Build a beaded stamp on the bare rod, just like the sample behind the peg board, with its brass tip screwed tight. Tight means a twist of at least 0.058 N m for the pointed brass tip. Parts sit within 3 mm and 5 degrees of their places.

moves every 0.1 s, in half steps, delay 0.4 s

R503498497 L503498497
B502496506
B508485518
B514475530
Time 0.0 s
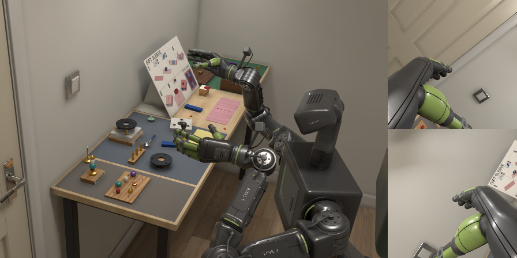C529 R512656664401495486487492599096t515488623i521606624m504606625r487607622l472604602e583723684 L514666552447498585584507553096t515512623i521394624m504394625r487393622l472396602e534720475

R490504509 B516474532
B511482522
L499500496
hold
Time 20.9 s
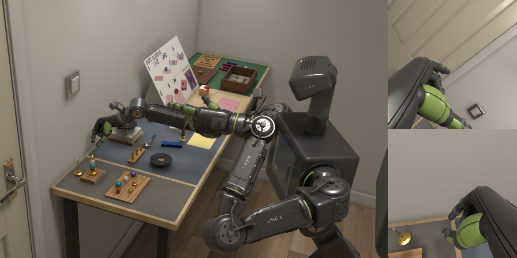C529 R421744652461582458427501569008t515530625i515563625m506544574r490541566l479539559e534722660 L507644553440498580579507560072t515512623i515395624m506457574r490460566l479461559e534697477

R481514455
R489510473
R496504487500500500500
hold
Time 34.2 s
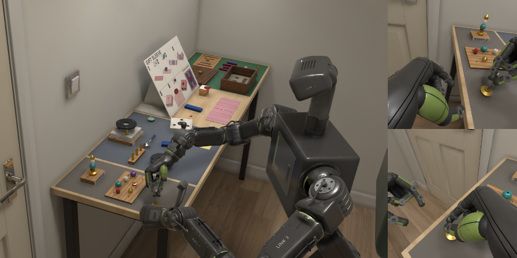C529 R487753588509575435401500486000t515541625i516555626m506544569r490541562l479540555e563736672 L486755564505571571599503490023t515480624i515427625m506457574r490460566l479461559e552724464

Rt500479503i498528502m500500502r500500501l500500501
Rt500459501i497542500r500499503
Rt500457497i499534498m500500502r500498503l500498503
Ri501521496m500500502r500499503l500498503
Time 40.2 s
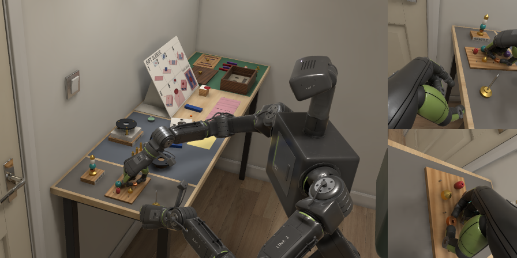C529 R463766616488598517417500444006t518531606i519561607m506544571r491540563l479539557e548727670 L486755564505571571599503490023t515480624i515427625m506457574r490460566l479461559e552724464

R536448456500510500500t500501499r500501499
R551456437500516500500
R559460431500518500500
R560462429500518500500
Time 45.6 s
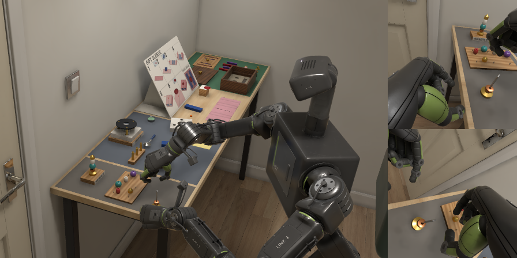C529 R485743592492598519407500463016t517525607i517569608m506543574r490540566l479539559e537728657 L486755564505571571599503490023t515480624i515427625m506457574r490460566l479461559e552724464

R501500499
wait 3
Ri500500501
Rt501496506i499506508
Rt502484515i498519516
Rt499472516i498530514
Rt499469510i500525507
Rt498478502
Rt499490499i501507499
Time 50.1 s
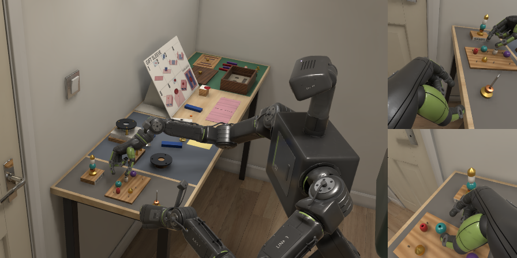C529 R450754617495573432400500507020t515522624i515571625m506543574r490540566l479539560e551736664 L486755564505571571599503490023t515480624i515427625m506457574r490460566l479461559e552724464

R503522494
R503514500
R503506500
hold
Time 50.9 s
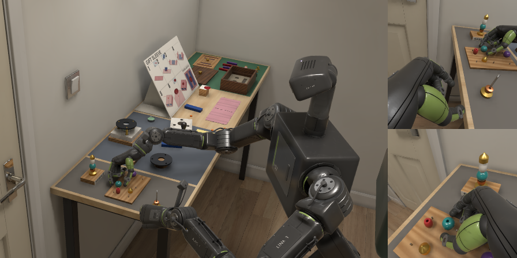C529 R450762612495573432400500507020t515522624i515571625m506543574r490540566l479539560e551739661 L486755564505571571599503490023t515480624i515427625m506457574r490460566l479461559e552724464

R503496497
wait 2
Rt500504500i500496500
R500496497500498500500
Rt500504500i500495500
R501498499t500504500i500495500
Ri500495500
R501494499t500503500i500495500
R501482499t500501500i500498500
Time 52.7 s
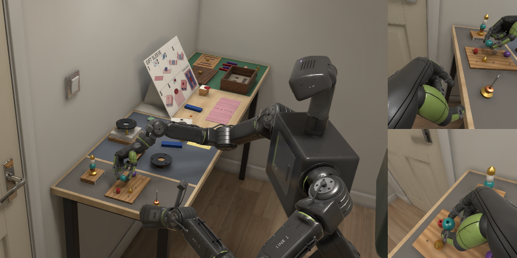C529 R459750607503573432400500496010t515529624i516563625m506544571r490540563l479539557e552737665 L486755564505571571599503490023t515480624i515427625m506457574r490460566l479461559e552724464

R573470455497474500500m500500497r500501498l500501498
R551490470499482499500
R526508484500490500500
R510510493m500501499r499501499l500501499
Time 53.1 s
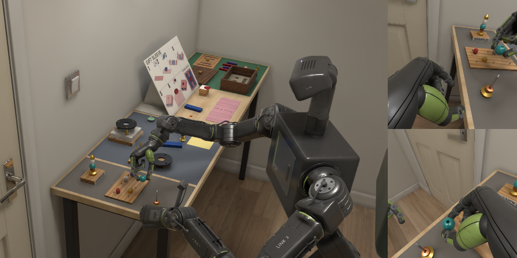C529 R478742596517573434403500475010t515529624i516564626m506544567r491540560l479539554e556736669 L486755564505571571599503490023t515480624i515427625m506457574r490460566l479461559e552724464

hold
hold
hold
R506500489
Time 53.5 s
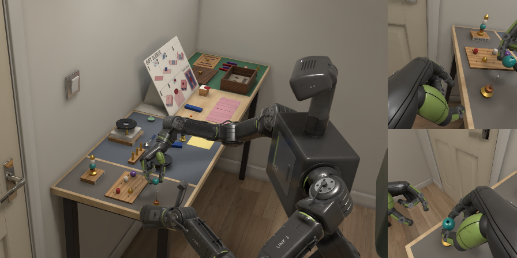C529 R485743592523573436406500466010t515529624i515564626m507544565r490541558l479540553e558736669 L486755564505571571599503490023t515480624i515427625m506457574r490460566l479461559e552724464

R511504479
R511508479
R508508485
R506510492
R504512496
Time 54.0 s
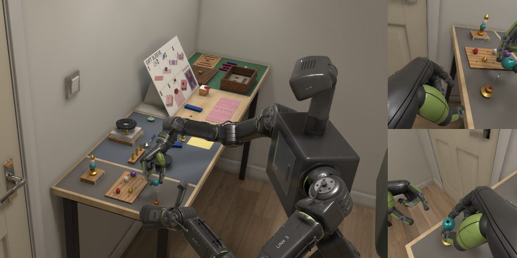C529 R485743591523573436406500466010t515529624i515564626m507545564r490542558l478541552e558737669 L486755564505571571599504490023t515480624i515427625m506457574r490460566l479461559e552724464

R501522499
R501532499
R503540500
R503542500
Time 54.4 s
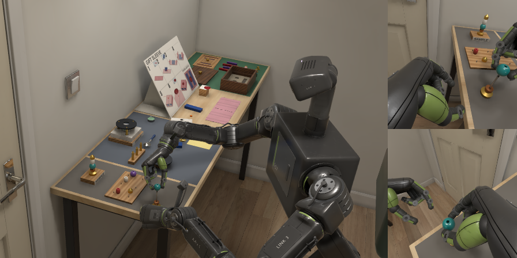C529 R487746588523573436406500466010t515529624i515564626m507545564r490542558l478541552e559738668 L486755564505571571599503490023t515480624i515427625m506457574r490460566l479461559e552724464

R504532499
R501520499
R501508499
hold
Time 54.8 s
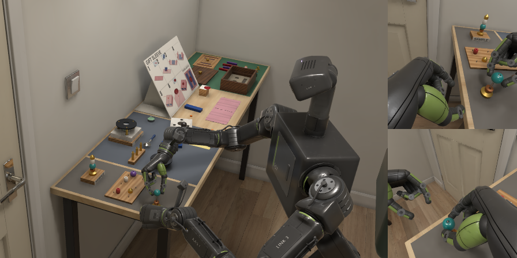C529 R487754588523573436406500466010t515529624i515564626m507545564r490542558l478541552e561741667 L486755564505571571599503490023t515480624i515427625m506457574r490460566l479461559e552724464

hold
R503498500500498500500t500503499i500496499
Rt501500500i500499500
R501498499t500498500i500502500
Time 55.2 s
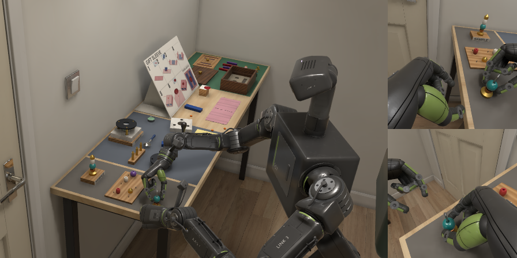C529 R486758588523573436406500466010t515529624i515564626m507545564r490542558l478541552e562742666 L486755564505571571599503490023t515480624i515427625m506457574r490460566l479461559e552724464

R501496499t500496500i500504500
R501484501i500504500
R500470506i500504500m500500501r500500501l500500501
R494454514m500499505r500500503l500499504
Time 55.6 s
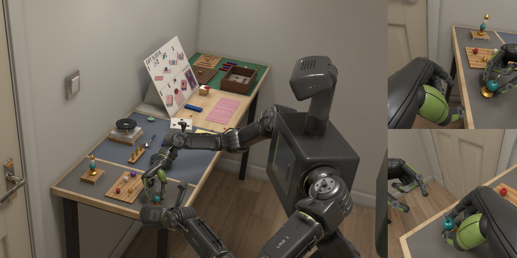C529 R487758588524573436406500465011t515528624i515564626m507545564r490542558l478541552e562742666 L486755564505571571599503490023t515480624i515427625m506457574r490460566l479461559e552724464

R486442526500504500500m500499507r500500504l500499503
R469452547503514500500m500499507r500499503
R457472566504522502500m500500505r500500502l500500502
R447492578504528502500r500500502
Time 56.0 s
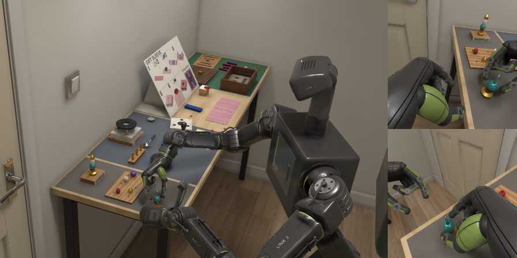C529 R486755589524573436406500465017t515524624i515568626m507545565r490542558l478541552e561741667 L486755564505571571599503490023t515480624i515427625m506457574r490460566l479461559e552724464

R442506585506532500500r500500502
R441512586506534500500r500500502l501500502
R439512585506534500500r500500502
R445512577504532502500
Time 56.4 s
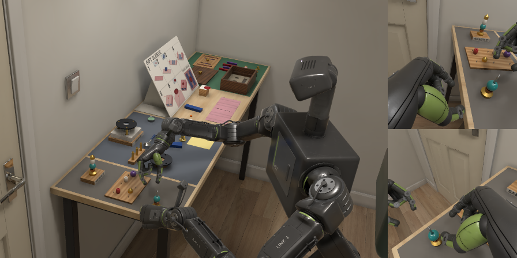C529 R479746599517574435403500474017t515524624i515570626m507543573r490541562l478540556e559735671 L486755564505571571599503490023t515480624i515427625m506457574r490460566l479461559e552724464

R452512566506528503500l500500501
R469516534504518502500r500499501l500499501
R486518505503508500500
R497512494
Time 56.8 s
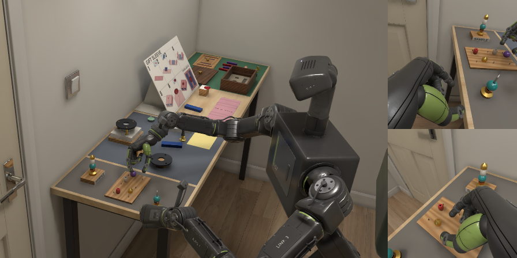C529 R465748618502576435400501499018t515524624i515570626m507543574r490541564l478540558e559733673 L486755564505571571599503490023t515480624i515427625m506457574r490460566l479461559e552724464

hold
hold
R503498497
hold
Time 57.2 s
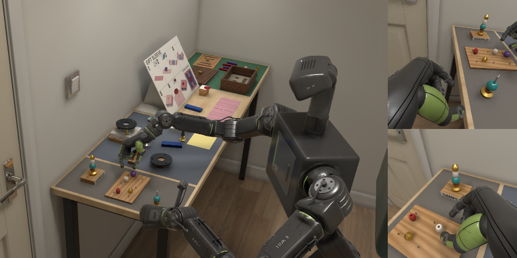C529 R457752627492577437401500513018t515524624i515570626m507543574r490540566l478539559e558733672 L486755564505571571599503490023t515480624i515427625m506457574r490460566l479461559e552724464

R502502490
R501506483
R498512474
R497518470
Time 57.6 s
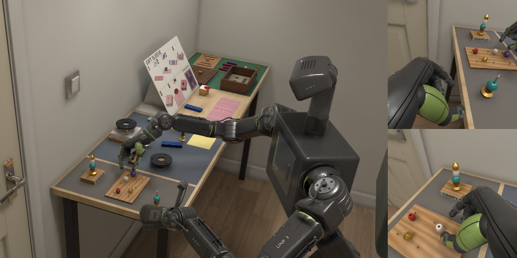C529 R457753626492578438401500513018t515524624i515570626m507543574r490540566l478539559e558734672 L486755564505571571599503490023t515480624i515427625m506457574r490460566l479461559e552724464

R500524476
R502524487
R502520496
R503514500
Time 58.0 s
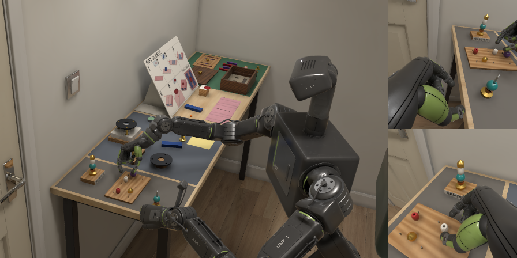C529 R456756622492578438401500513018t515524624i515570626m507543574r490540566l478539559e557736669 L486755564505571571599503490023t515480624i515427625m506457574r490460566l479461559e552724464

R503508500
hold
hold
hold
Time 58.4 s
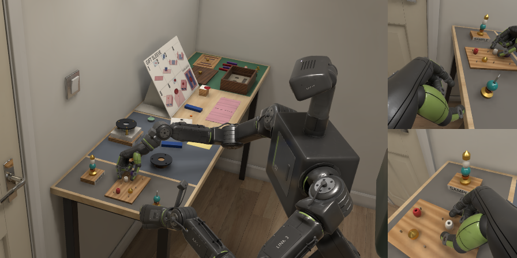C529 R456761620492578438401500513018t515524624i515570626m507543574r490540566l478539559e557738668 L486755564505571571599503490023t515480624i515427625m506457574r490460566l479461559e552724464

R500494497t500504500i500494499
R500494497500498500500
Rt500504500i500495500
Rt500504500i500496500
Ri500496500
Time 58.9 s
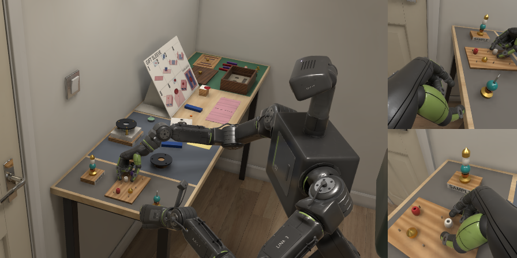C529 R456762620492578438401500513018t515524624i515570626m507543574r490540566l478539559e558738668 L486755564505571571599503490023t515480624i515427625m506457574r490460566l479461559e552724464

R501494499t499504500i500495500
R501484499t499504500i500496500
R506468495t500501500
R521452481500496500500t501503499i501496499
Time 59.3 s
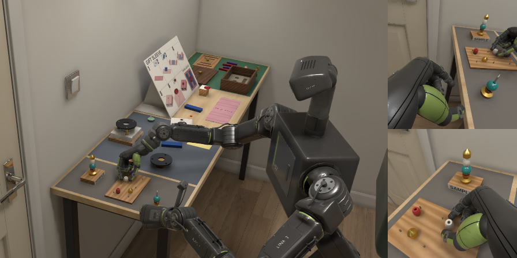C529 R456761620493578437401500512008t515530624i516562625m507543574r490540566l478539559e557738667 L486755564505571571599503490023t515480624i515427625m506457574r490460566l479461559e552724464

R539442465500492500500t501506498i501493498m500500497r500500497l501500497
R558448445500488500500t501507498
R573458431500486500500t501508498i501493498m500500497r500500497
R577464427500486500500m500500497r500500497l501501497
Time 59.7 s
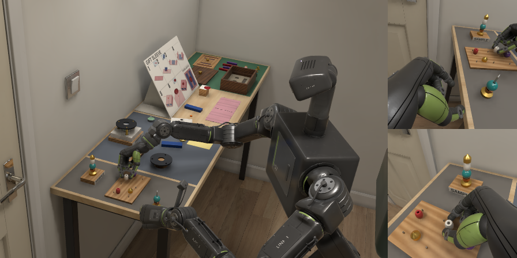C529 R457755619493578437401500511006t515531624i516560626m507544574r490540566l478539559e557736669 L486755564505571571599503490023t515480624i515427625m506457574r490460566l479461559e552724464

R577464427499484499500i501493498m500500497
R573464431499484499500m500500497r500500497
R565472438500486500500m500500497r500501497l500501498
R544490460
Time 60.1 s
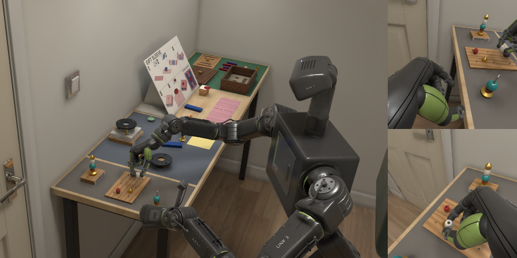C529 R470747607498578438400500503004t515532624i516560625m507544571r490540563l479539557e560735671 L486755564505571571599503490023t515480624i515427625m506457574r490460566l479461559e552724464

R522508480499496499500m500500497
R509510492
Rm500501499r500501499l500501499
hold
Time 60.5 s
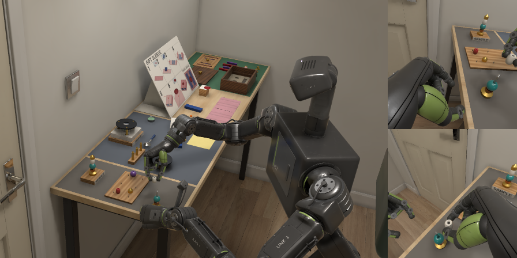C529 R485741594504578438400500493004t515532624i516559625m507544567r490541559l479540553e561736672 L486755564505571571599503490023t515480624i515427625m506457574r490460566l479461559e552724464

hold
R503498489
R502502479
R504506478
R502508485
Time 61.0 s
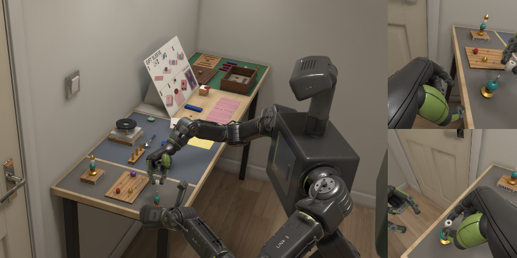C529 R486743593505578437400500492005t515532624i516560625m507545565r490542558l478541552e562737671 L486755564505571571599503490023t515480624i515427625m506457574r490460566l479461559e552724464

R503510492
R503512497
R503520500
R503528500
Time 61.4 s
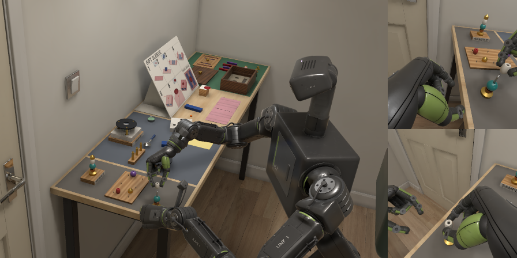C529 R487744590505578437400501492005t515532624i516560625m507545565r490542558l478542552e561738669 L486755564505571571599503490023t515480624i515427625m506457574r490460566l479461559e552724464

R503526497
R501516499
R501508499
hold
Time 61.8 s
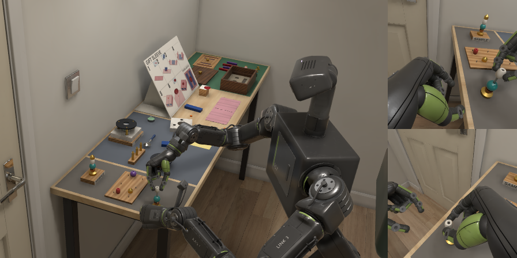C529 R487747589505578437400501492005t515532624i516560625m507545565r490542558l478542552e563740669 L486755564505571571599503490023t515480624i515427625m506457574r490460566l479461559e552724464

hold
R503498500501498501500t501505499i501495498
Rt500502500i500498500
R501498499500498500500t500499500i500501500
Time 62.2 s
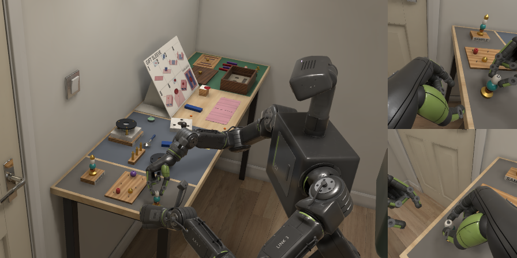C529 R487752588505577437400500492005t515532624i516560625m507545565r490542558l478542552e564741668 L486755564505571571599503490023t515480624i515427625m506457574r490460566l479461559e552724464

R501496499t500497500i500503500
R501490501t500495500i500505500
R501480504t500492500i499509500m500500502r500500502l500499502
R501466510t500495500i499507500m500499506l501497503
